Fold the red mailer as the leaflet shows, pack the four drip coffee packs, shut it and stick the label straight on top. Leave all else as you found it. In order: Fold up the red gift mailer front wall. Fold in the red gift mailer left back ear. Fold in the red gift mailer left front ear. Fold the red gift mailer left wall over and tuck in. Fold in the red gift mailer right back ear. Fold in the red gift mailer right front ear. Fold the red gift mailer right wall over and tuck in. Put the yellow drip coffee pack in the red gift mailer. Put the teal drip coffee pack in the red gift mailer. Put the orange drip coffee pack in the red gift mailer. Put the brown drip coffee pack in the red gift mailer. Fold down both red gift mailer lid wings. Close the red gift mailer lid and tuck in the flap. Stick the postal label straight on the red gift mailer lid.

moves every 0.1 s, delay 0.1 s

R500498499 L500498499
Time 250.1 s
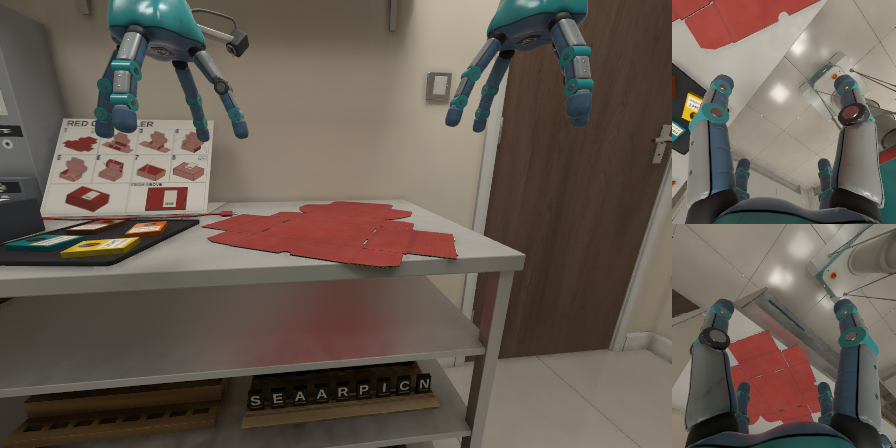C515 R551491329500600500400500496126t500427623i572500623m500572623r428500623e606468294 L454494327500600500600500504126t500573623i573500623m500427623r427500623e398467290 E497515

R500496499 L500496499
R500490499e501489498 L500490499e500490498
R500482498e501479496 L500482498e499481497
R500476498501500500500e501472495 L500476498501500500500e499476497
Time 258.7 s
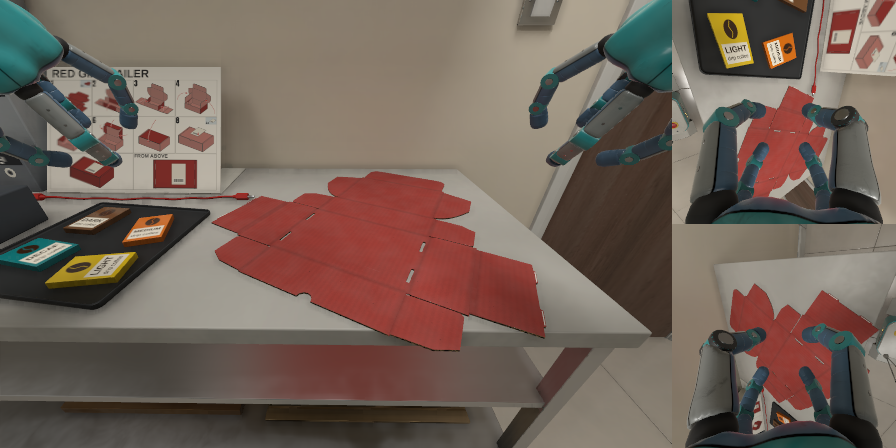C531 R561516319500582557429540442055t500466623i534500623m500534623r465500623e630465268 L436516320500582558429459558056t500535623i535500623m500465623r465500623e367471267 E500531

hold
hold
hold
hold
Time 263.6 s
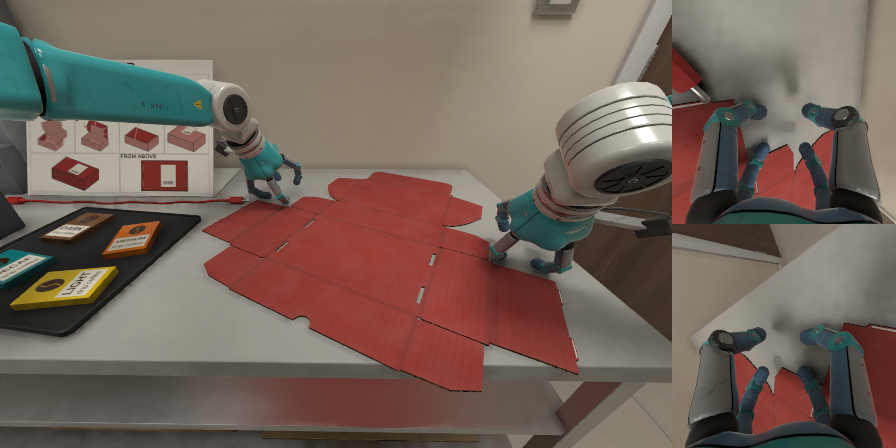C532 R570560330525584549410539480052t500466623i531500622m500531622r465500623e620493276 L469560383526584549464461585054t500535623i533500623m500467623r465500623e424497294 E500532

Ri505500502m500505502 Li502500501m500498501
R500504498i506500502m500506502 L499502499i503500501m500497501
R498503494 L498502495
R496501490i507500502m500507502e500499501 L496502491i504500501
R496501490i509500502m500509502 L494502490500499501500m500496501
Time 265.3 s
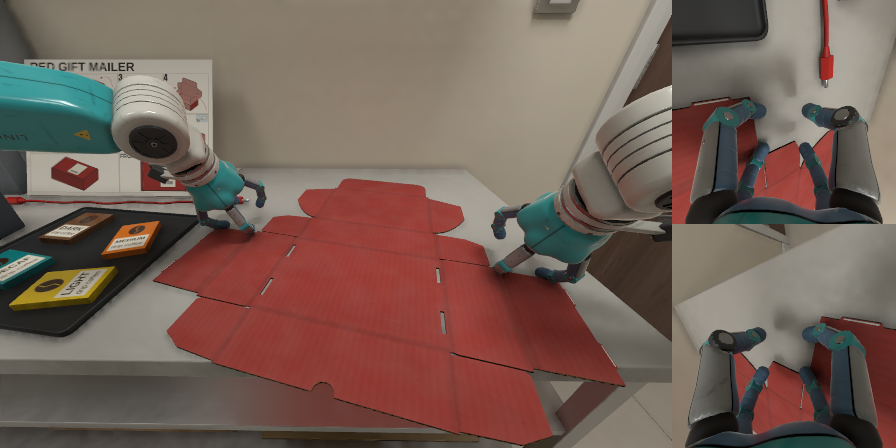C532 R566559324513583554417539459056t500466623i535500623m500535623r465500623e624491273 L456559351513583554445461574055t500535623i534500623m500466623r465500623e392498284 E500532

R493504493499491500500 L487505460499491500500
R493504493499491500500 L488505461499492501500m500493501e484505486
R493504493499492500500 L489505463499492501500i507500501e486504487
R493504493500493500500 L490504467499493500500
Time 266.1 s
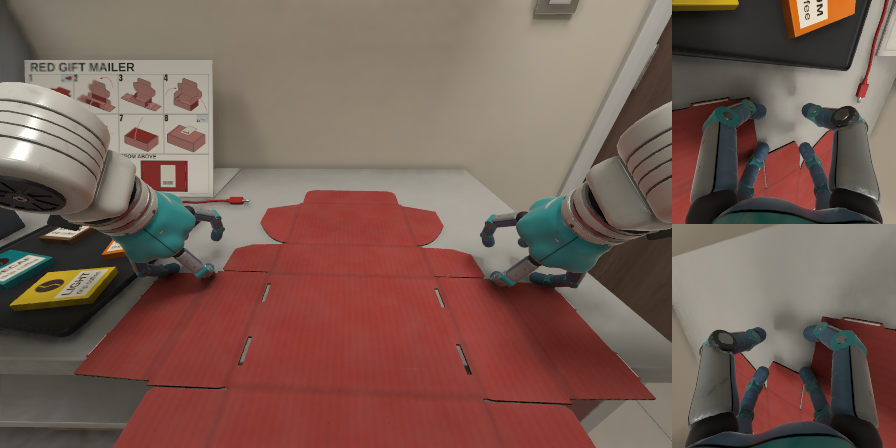C532 R561559321502584555428539443056t500466623i536500623m500535623r465500623e625489272 L447559325502583555431461561055t500535623i534500623m500466623r465500623e379502273 E500532

Ri505500501 L497505489499498500500
Ri505500501 Li508500502
hold
Ri504500501m500507500 L498505497i509500502
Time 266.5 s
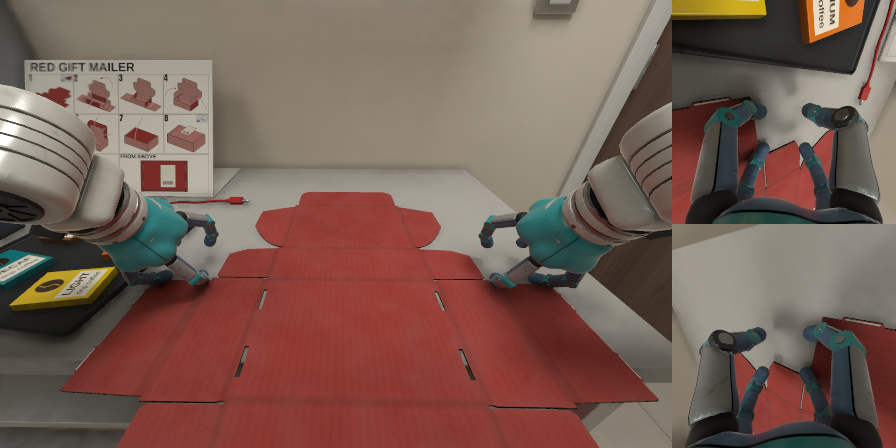C532 R561559321501584555429539441056t500466623i536500623m500536623r465500623e625489271 L447559322501583555429462559055t500535623i533500623m500466623r465500623e378503271 E500532

Rm500506500 Lm500491502
R498502498 L498502498i510500501
R498488501i504500501m500506501e501491502 L498488501
R498474505i504500501m500505501e501481504 L499475504i510500501m500491501
R500477505501500500500i499500499m500499500 L500477504i500500499m500499499
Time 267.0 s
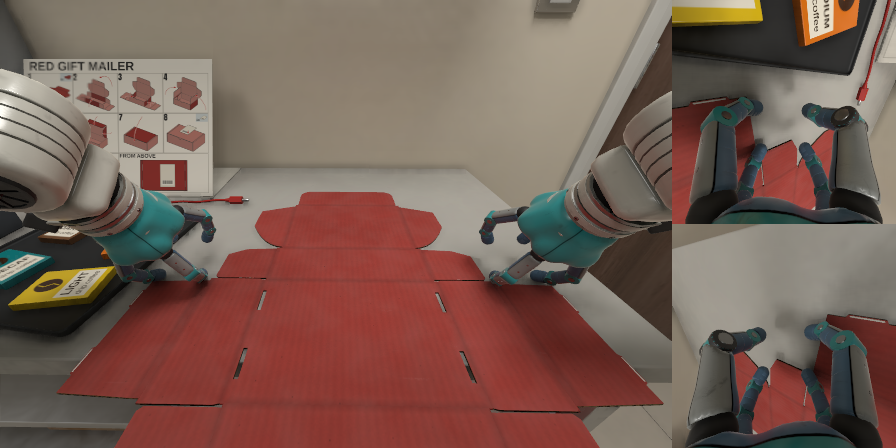C532 R560556321500584554429538441061t500466623i539500624m500540624r465500623e625487272 L446556322501584554429462559061t500535623i540500624m500460625r465500623e378501271 E500532

Ri496500499m500495500 L500490501i494500499m500505498
R500498499m500494499 Li493500499m500507499
Lm500505499
hold
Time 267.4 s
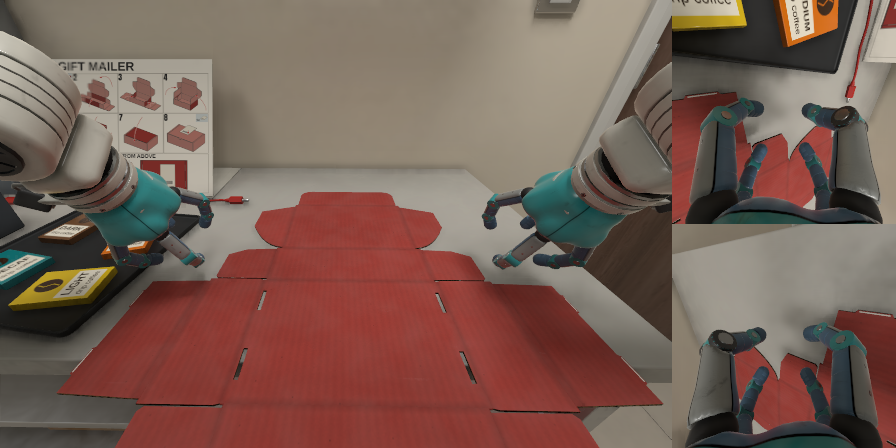C532 R560552322500584555429539441057t500466623i536500623m500536623r465500623e626484272 L446552323501584554429462560058t500535623i537500623m500463623r465500623e377499273 E500532

Rm500499500
B496500500
B484500500
B470500500
B458500500
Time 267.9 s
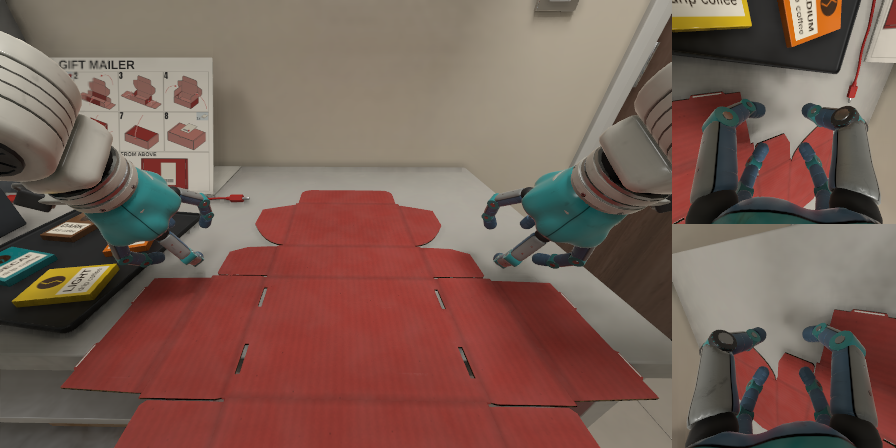C532 R560552322500584554429538441056t500466623i535500623m500535623r465500623e626484271 L446553323501584554429462560056t500535623i535500623m500465623r465500623e377498271 E500532

B451500500
B450500500
B456500500
B467500500
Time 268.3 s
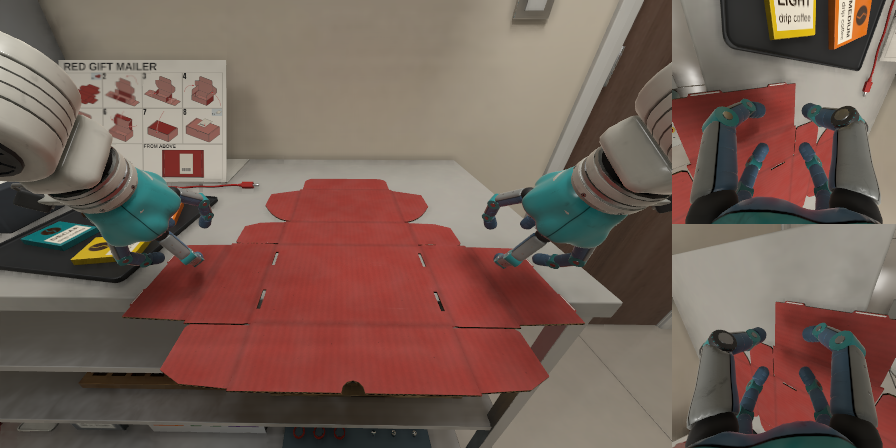C532 R560552322500584555429539441056t500466623i535500623m500535623r465500623e626484272 L446552323501584555429462559056t500535623i535500623m500465623r465500623e377499273 E500532

B482500500
hold
hold
hold
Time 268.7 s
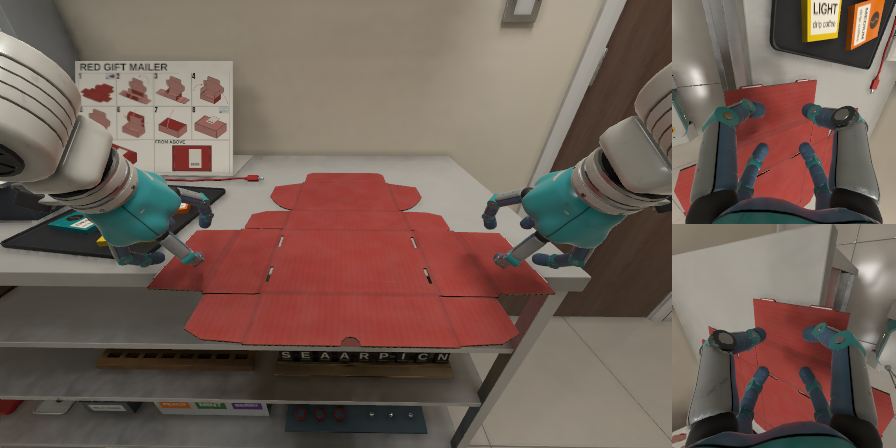C532 R560552322500584555429539441056t500466623i535500623m500535623r465500623e626484272 L446552323501584555429462559056t500535623i535500623m500465623r465500623e377499273 E500532

hold
hold
hold
R499496518505494508500t500497500i502500500m500503500r497500500 L519499491498500500500t500495500i495500500m500505500r505500500 B500500500
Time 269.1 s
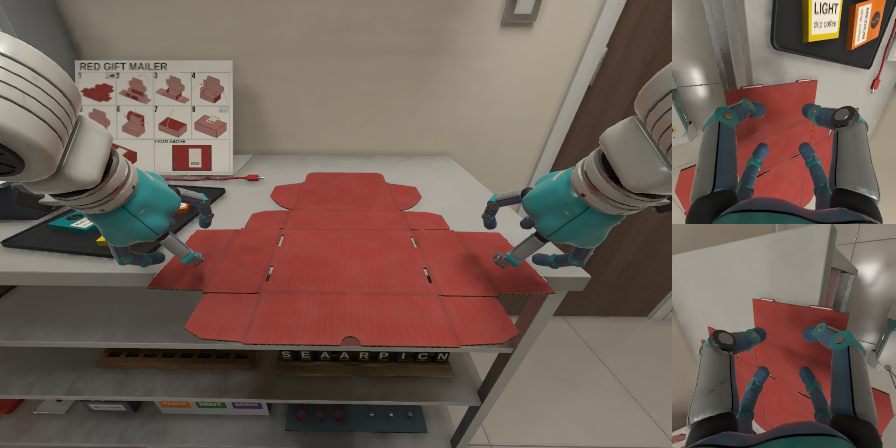C532 R560552322500584555429539441056t500466623i535500623m500535623r465500623e626484272 L446552323501584555429462559056t500535623i535500623m500465623r465500623e377499273 E500532

R497493536511489515500 L538499482497500500500
R499492543513487518500t500497500e511500487 L547499480497500501500t500495500i495500500r505500500
R498493543512487519500e507502491 L545500481497500501500t500495500i495500500m500505500r505500500
R497492544512486519500i501500500e503512493 L544502480496500500500t500499500i498500500m500501500r502500500
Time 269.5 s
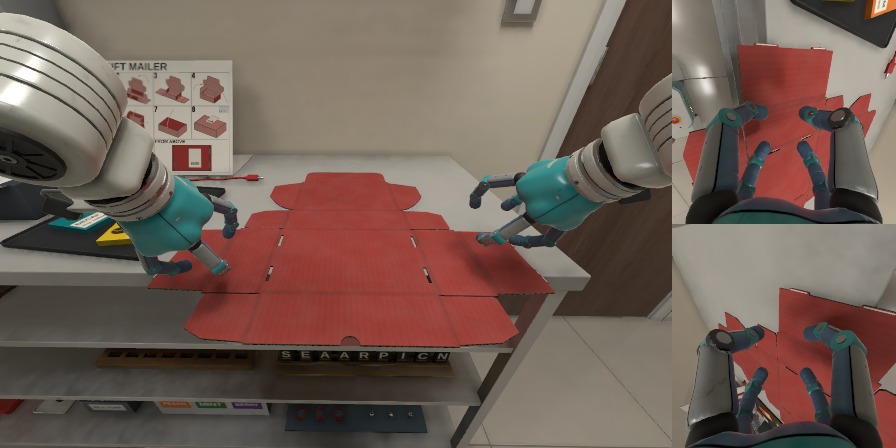C532 R559550335478575563431534436061t500463623i537500623m500537623r463500623e629484268 L460552317500586551429464561048t500530623i531500623m500469623r470500623e388504279 E500532

R497492543513486518500e498519497 L543503478496500500500t500492498i489500497m500511497r511500497
R497492542513487518500e491515507 L539509475t500499500i498500500m500502500r502500500
R497492543513487519500 L531516474t500494498i492500497m500508498r508500497
R498492544513488518500 L517517482t500502501i503500501m500498501r497500501
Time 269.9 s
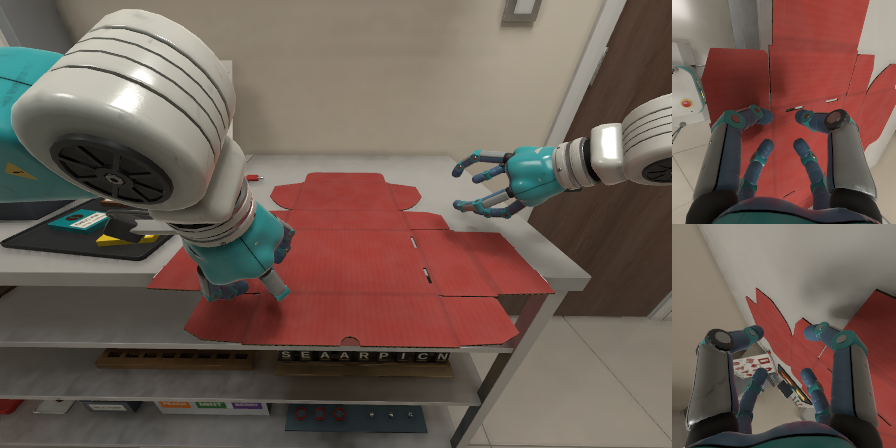C532 R557547354447552567436528428062t500462623i537500623m500538623r463500623e628489268 L478555307500588547429467563035t500524622i524500622m500475622r476500622e406511284 E500532

R498492542513489517500 L505514493i502500501m500498501
R494502534510491513500 L500513499
R491514528507494509500 L499514500e499502498
R492514519504496505500 L500510499t500501500i503500501m500497501e499501499
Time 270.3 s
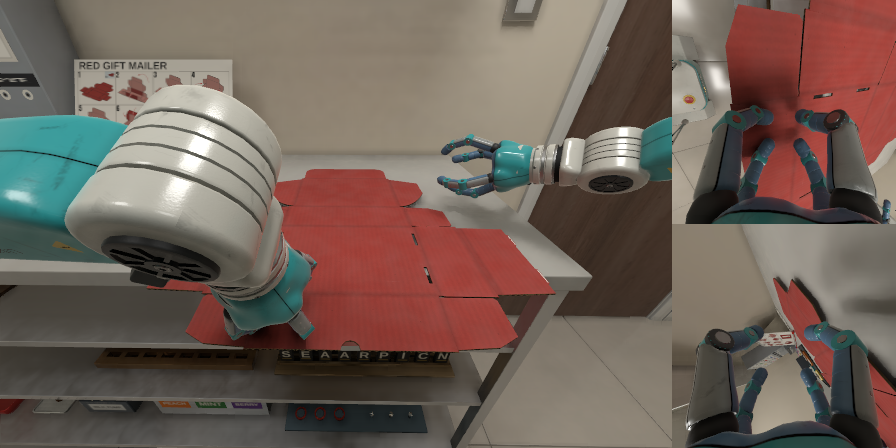C532 R555545371426525563443526422062t500462623i538500623m500538623r463500623e613491281 L483562303500588547429467562037t500526623i525500622m500475622r474500623e411516283 E500532

Lm500497501e500501499
L500500499
R501498499 L500499499
Lm500497501
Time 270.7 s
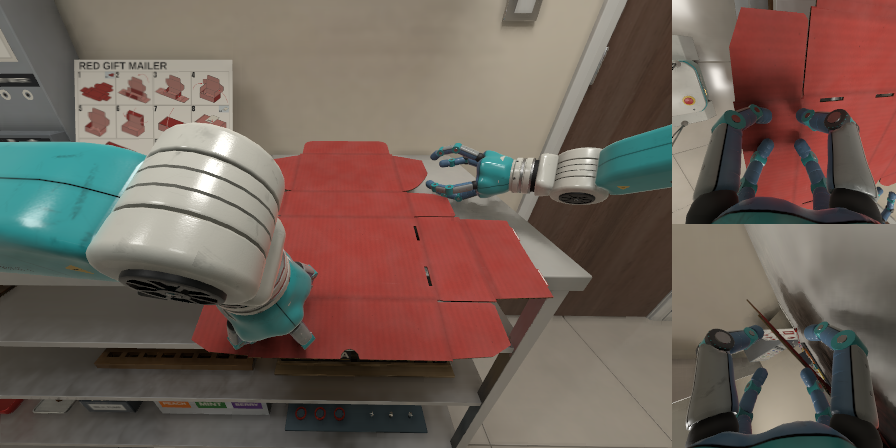C532 R553549376423520561445526421062t500462623i538500623m500538623r463500623e604497285 L483565303500588547429467563039t500527623i527500623m500474623r474500623e411516282 E500532

hold
R499497500499500501500
R495493503496499505500 Li499500500
R488490507493499507500
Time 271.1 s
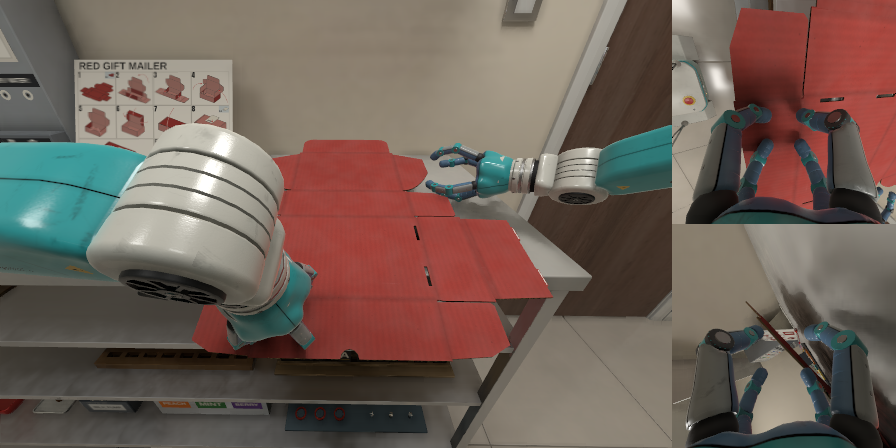C532 R553549377423520561444525421062t500462623i538500623m500538623r463500623e603497285 L483565303500588547429467563040t500527623i527500623m500473623r474500623e411516282 E500532

R477492509495499504500
R468494509
R465495509
R468494509501500500500 L501495502
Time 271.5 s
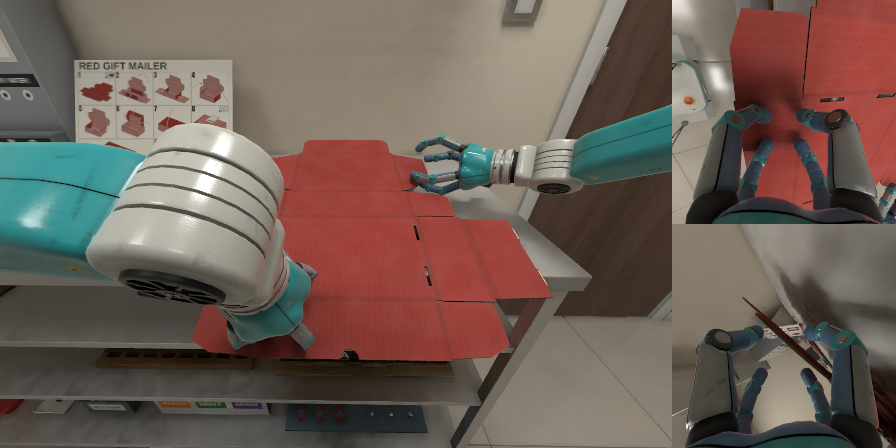C532 R543547380421519558444516419062t500462623i538500623m500538623r463500623e595497289 L483565303500588547429467563040t500527623i526500623m500473623r474500623e411516282 E500532

R480494502505499497500 L503482512503500500500
R493495496509498494500 L507471525506500500500
R500494494510497493500 L511477537509500500500m500501500
R499495493510497493500 L512490545512500500500
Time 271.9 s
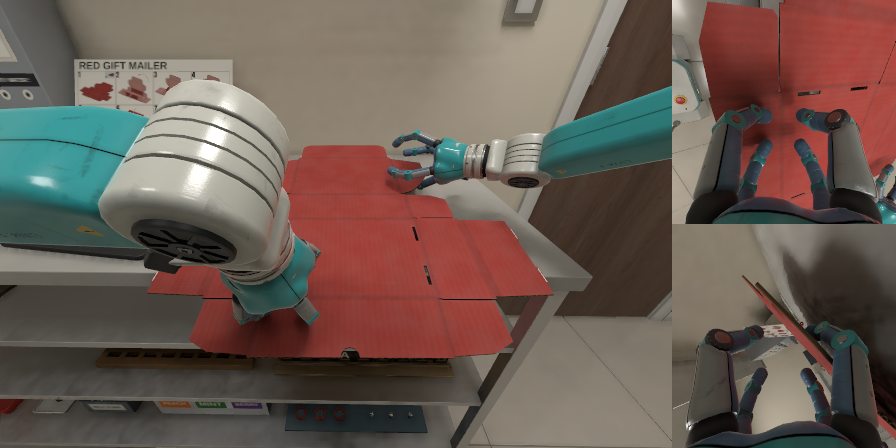C532 R534545382421518558446524419062t500462623i538500623m500538623r463500623e591497290 L484558309500586551429464561042t500527623i526500623m500471624r474500623e412513285 E500532

R498495493511497493500 L510502547513500500500
R498495492511497493500 L509509541512500500500e512498503
R500490490512495493500 L505512522508500500500
R499486487514493492500 L501512506i501500500
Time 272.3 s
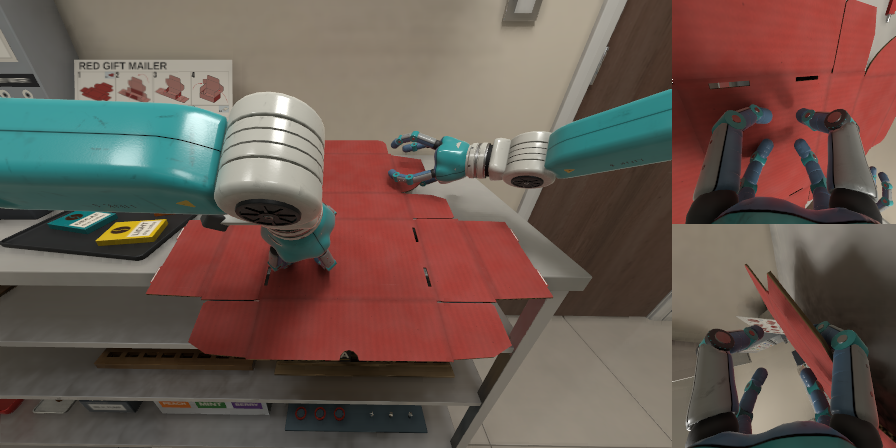C532 R533543379420518558454543422062t500462623i539500623m500538623r463500623e595496289 L489558329500576565429454554038t500527623i525500623m500475623r474500623e417510288 E500532

R499484484518491490500 L498510501i503500501
R500483481520490490500i496500499e519486495 Li505500502m500495502
R501483477520489489500i495500499e519482497 Li506500502m500493502
R500483475521488488500i494500499e519482495 Li507500503m500493503
